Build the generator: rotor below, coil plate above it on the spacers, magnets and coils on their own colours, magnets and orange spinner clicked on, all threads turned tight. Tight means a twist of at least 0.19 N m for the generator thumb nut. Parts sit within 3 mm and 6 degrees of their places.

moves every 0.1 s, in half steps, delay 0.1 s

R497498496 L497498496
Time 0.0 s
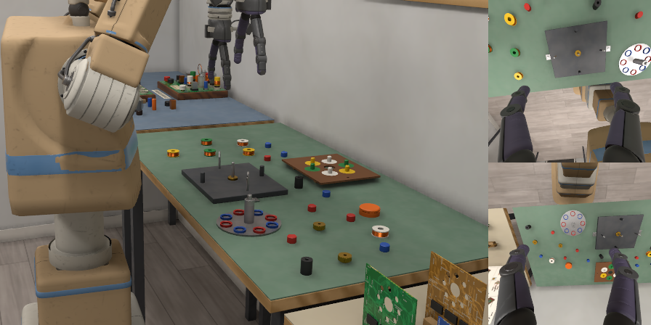C517 R505549572500600500469500595126t500426646i500574647e470491524 L487572650500600500531500405126t500575646i500426647e433496661

R497492496 L497492496
R497480496e501484503 L499478497e512494508
R497464496e503466499 L499460497e517484515
R497450496e498458504 L497448496e516476513
R498448495e494462508 L497448496e512470504
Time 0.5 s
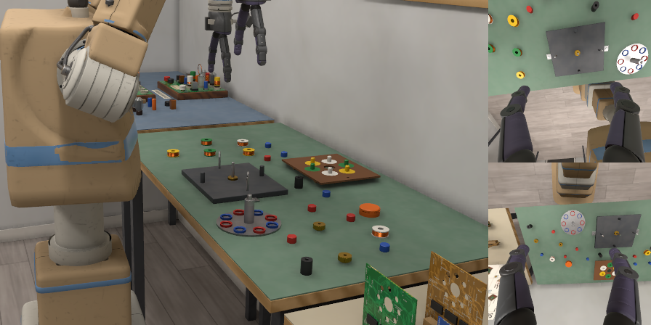C517 R505542572500600500469500595126t500426646i500574647e469485524 L487564650500600500531500405126t500575646i500426647e434493663

R497450496e496462507 L497452496e507464499
R497456496e500462504 L499456497e506460497
R499462497e506462501 L499460497e504462500
R499478497e514470498 L497476496e506474505
Le505490503
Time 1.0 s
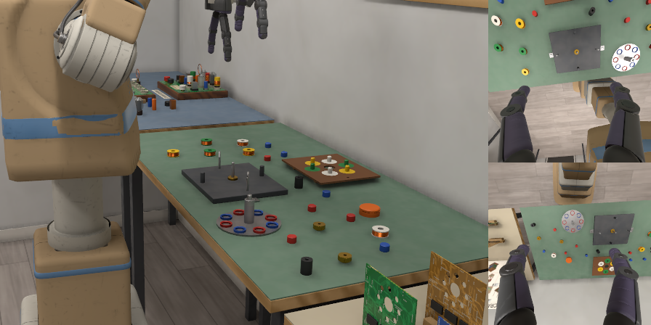C517 R505532572500600500469500595126t500426646i500574647e469474524 L487554650500600500531500405126t500575646i500426647e435483664

L499498497
hold
hold
hold
R498498495500456500500t500512500i500488500 Lt500488500i500512500
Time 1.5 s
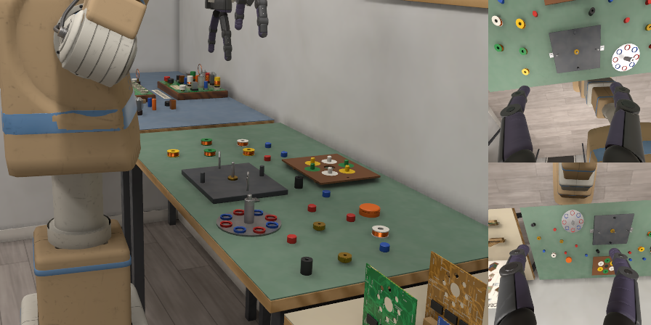C517 R505532572500600500469500595126t500426646i500574647e469474524 L487554650500600500531500405126t500575646i500426647e435483664

R498498495500412500500
R498498495502398501500t500511500i500489500 Lt500489500i500511500
R497498496502396501500t500507499i500490499 Lt500493499i500510499
R497498496503396499500t500506500i500489500 Lt500494500i500511500
R497498496501396498500t500506500i500489500 Lt500494500i500511500
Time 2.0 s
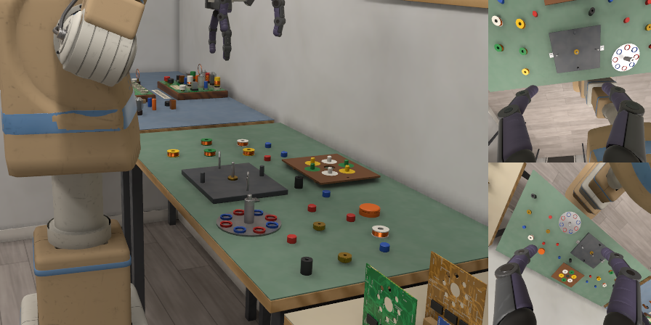C517 R505532572500600500406500534098t500441646i500556647e469470518 L487554650500600500531500405098t500559646i500444647e435483664

R499496497500396500500t500506500i500489500 Lt500494500i500512500
R497496496500398500500t500507500i500489500 Lt500493500i500512500
R497498496502398501500t500507500i500489500 Lt500493500i500512500
R498498495502396501500t500508500i500488500 Lt500492500i500512500
R500498496502396501500t500508500i500488500 Lt500492500i500512500
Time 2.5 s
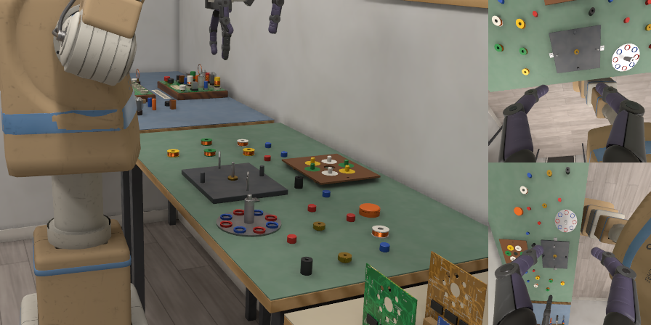C517 R505532572500600500414500449075t500450646i500542647e467469516 L487554650500600500531500405074t500550646i500459647e435483664

R499498497502402501500t500508500i500488500 Lt500492500i500512500
R497498496500438500500t500508500i500489500 Lt500492500i500510500
R497496496501480498500t500510500i500494500 Lt500490500i500505500
Rt500512500i500496500 Lt500488500i500504500
Rt500512500 Lt500488500
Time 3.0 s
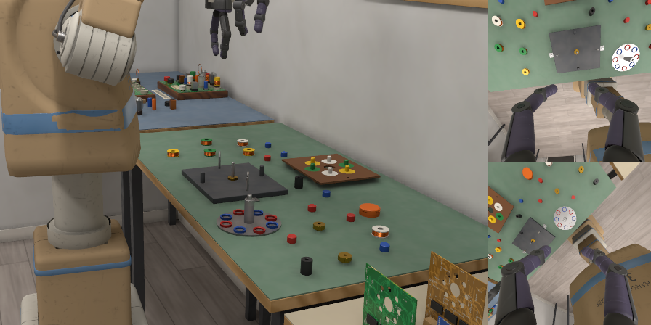C517 R505532572500600500455500411045t500466646i500527647e466468515 L487554650500600500531500405045t500535646i500473647e435483664

Rt500505499i500490498 Lt500495499i500510498
Rt500518494i500471488 Lt500482494i500530488
R498498495t500502500i500501500 L498496495t500498500i500499500
R497496494i500508502 L497494494t500500501
hold
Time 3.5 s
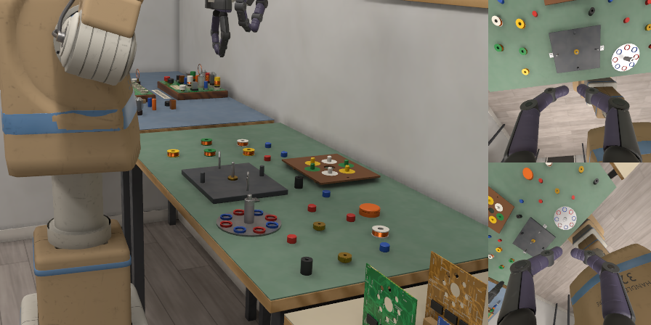C517 R505532571500600500455500411025t500477645i500518645e466468515 L487554649500600500531500405024t500523645i500483645e435483664

hold
hold
hold
B501502500
B505509502
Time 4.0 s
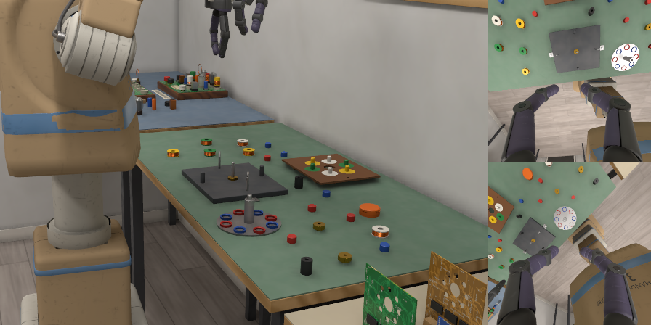C517 R505532571500600500455500411034t500474646i500525647e466468515 L487554649500600500531500405034t500526646i500475647e435483664

B511520505
B517531508
B522540510
B526547512
B529552513
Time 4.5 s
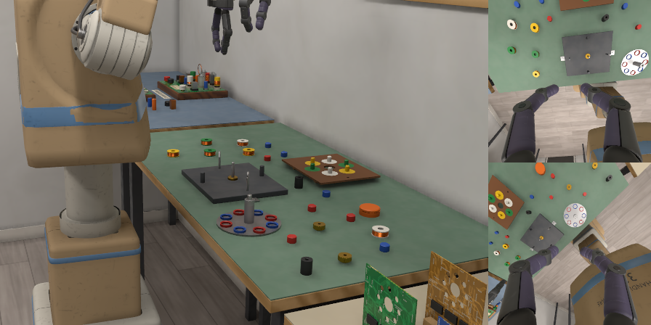C517 R508532591500600500457500410034t500474646i500525647e470469531 L488554668500600500534500406034t500526646i500475647e435483678

B529554513
B529554513
B527549513
B524544511
B519535508
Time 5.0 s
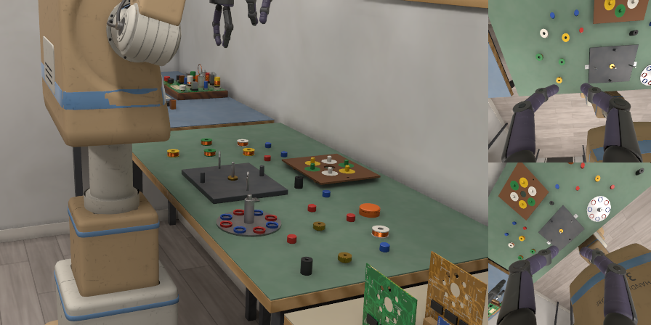C517 R511532627500600500462500408035t500474646i500525647e476468564 L487554704500600499539499408034t500526646i500475647e434483711

B513524506
B507512504
hold
hold
hold
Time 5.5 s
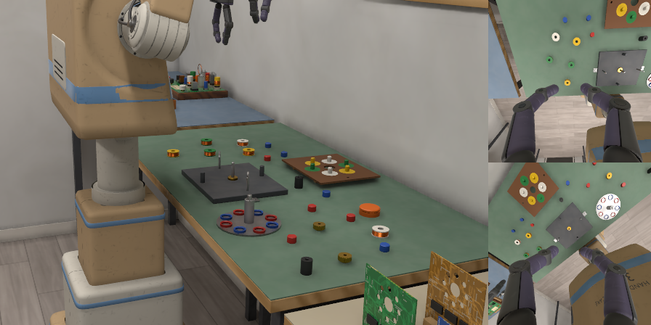C517 R512531637500600501463501407035t500474646i500525647e478468577 L487553713500600500540500408034t500526646i500475647e434483723

hold
hold
hold
hold
R497500492i500501500 L498498495t500499500i500501500
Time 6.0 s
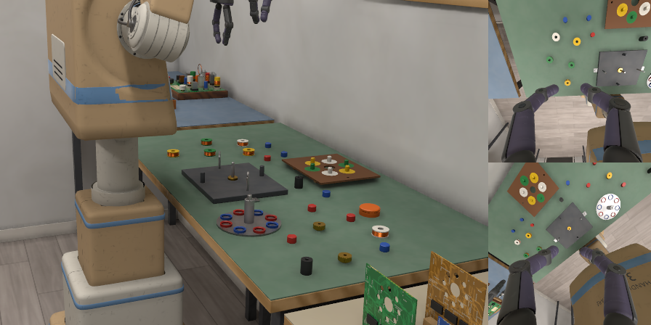C517 R512532638500600500463500407035t500474646i500525647e478468578 L487554714500600500540500408034t500526646i500475647e434483724

R498510487 L507510495501502498500t500496499i500506498e505502498
R497522480501498503500 L518526496t500486496i500521493e511504497
R498544465500496504500e525496474 L532548494503506495500t500493498i500510497e523512499
R496564451502494505500e540498462 L545568492502508492500t500503501i500496502e535528507
R495574441502492505500e552502453 L553580489503508490500e543540509
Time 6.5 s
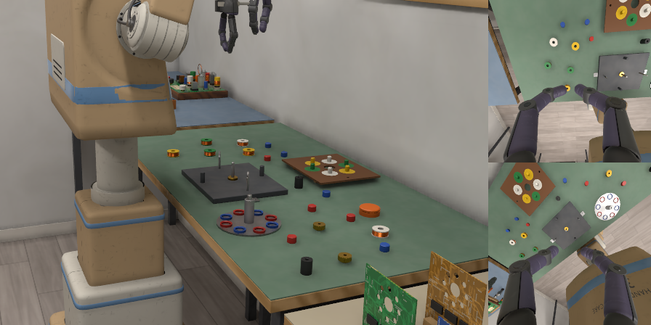C517 R511542631497600501466500406035t500474646i500526647e483467572 L494565713503600501536500407015t500518644i500486643e439486724

R496578439502492505500e562512454 L556584491504508488500
R495582436502492505500e574520453 L556586491502510488500
R495580436500494504500e578530455 L556586491501510489500
R495580436500494504500e581540457 L558588492503510490500
R495582436502492505500e568540461 L558588492504510488500e553570498
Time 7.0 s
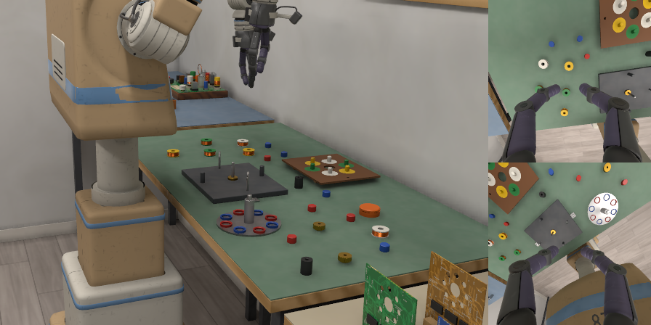C517 R510564615492600502472500404035t500474646i500526647e502473558 L510589712511599502528499404030t500524646i500477647e452499724

R494582438502492505500e561544464 L558586492504510488500e548576498
R493580440502492505500e560550468 L556586493502510488500e545572487
R494580438502492505500e552550469 L556588493502510488500
R493578440502494505500e556562466 L556586493504510488500
R494580438500494504500e562580463 L554584492505510487500
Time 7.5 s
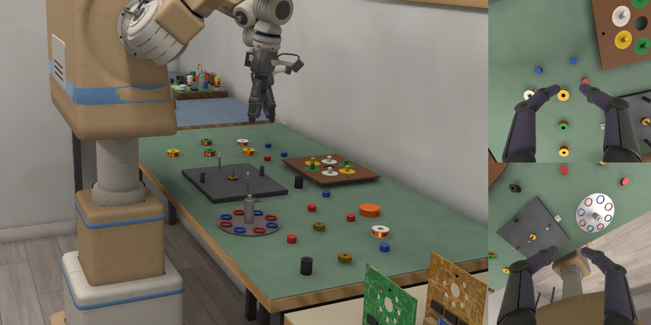C517 R509587598486599503479500402035t500474646i500526647e518487548 L526613710520598503519499402030t500524646i500477647e465518720

R496580439500492504500e557588460 L548578494504510488500
R495580441502492505500e548594455 L533558497502506492500
R495582441502492505500e539596451 L519538499
R495576445502494505500e526592450 L505516498
R494570452500494504500e516580461
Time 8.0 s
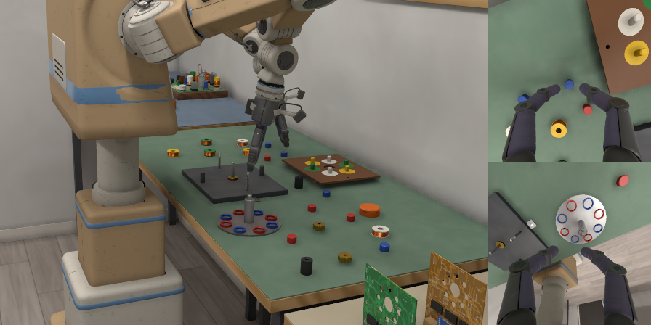C517 R509610582480598503486500401035t500474646i500526647e530512535 L535627709525597504514500401030t500524646i500477647e470529714

R495552466e509560473 L497498501
R497532480500498500500e504542484
R497514492e502524488
R496502498e501508498
hold
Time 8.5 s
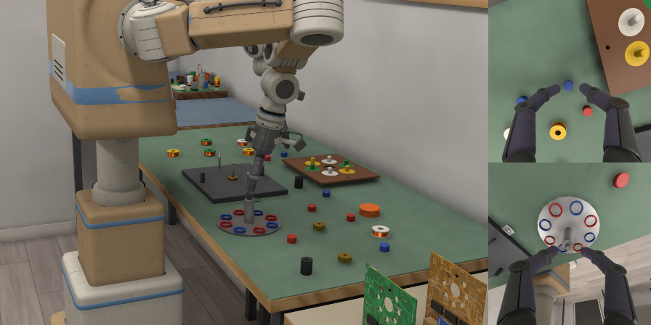C517 R508619577479598503488500401035t500474646i500526647e531522529 L535627709526597504514500401030t500524646i500477647e470530714

hold
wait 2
R496498503 L495496502
R497496505 L494498503
hold
hold
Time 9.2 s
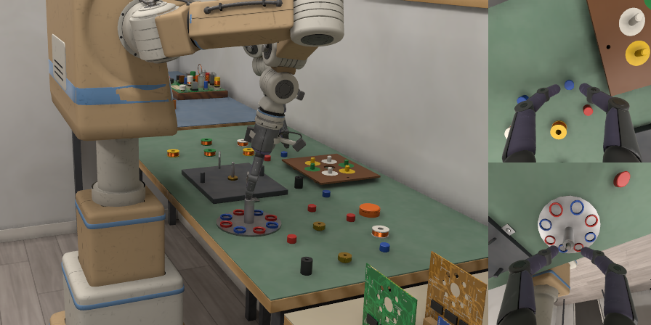C517 R508618577479598503488500401035t500474646i500526647e531522530 L535627710526597504514500401030t500524646i500477647e470530715

L497496501
hold
R496504500 L497502501e501516498
R496516500 L497516501e501530498
R497526501t500505500i500495500 L497526501t500496500i500505500e503534495
R497532501 L496530498e505534491
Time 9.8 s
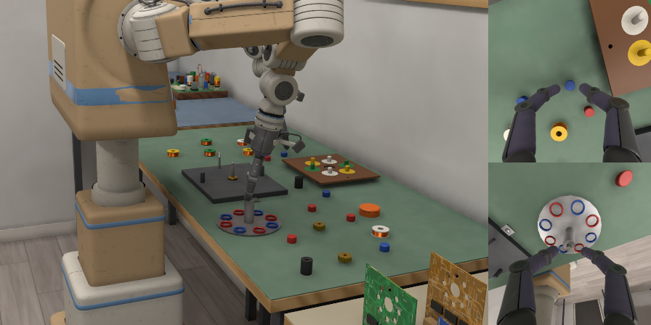C517 R508621577479598503488500401035t500474646i500526647e532525531 L535630710525597504514500401030t500524646i500477647e470534715

R497526501t500505500i500495500 L496524498t500496500i500505500
R496512500t500505500i500495500 L496512500t500496500i500505500
R496502500t500505500i500495500 Lt500496500i500505500
Rt500505500i500495500 Lt500496500i500505500
Rt500501500i500495500 Lt500499500i500502499
